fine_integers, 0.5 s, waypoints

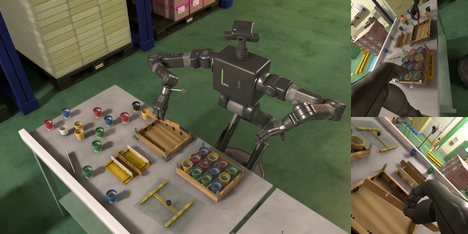R 452 -209 988, 7 1 -100, 99 13 7, 0, tips 15 41 124, 23 55 125, 6 55 125, -10 43 56, -22 42 51. L 352 400 1117, 0 0 -100, -50 87 0, 96, tips 15 12 123, 21 -106 124, 4 -106 125, -13 -107 122, -28 -104 102. Base. Camera 1452 823 2265, -55 -51 -66, -66 75 -4
45174,-20925,98803,20422,23226,812,0,1484,4089,12411,2340,5459,12495,605,5452,12493,-992,4340,5570,-2192,4224,5084,35210,40047,111728,-8089,30342,60,9600,1505,1199,12309,2111,-10566,12424,397,-10620,12530,-1255,-10691,12154,-2813,-10439,10221,0,0,0

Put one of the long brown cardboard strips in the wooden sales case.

45218,-20953,98770,20435,23246,906,0,1579,4876,12149,2267,5104,12385,617,5131,12384,-1003,4366,5552,-2157,4223,5083,35285,40039,111706,-8131,30366,82,9600,1504,1198,12309,2112,-10566,12424,397,-10619,12530,-1256,-10691,12154,-2814,-10439,10221,2790,7826,-1255
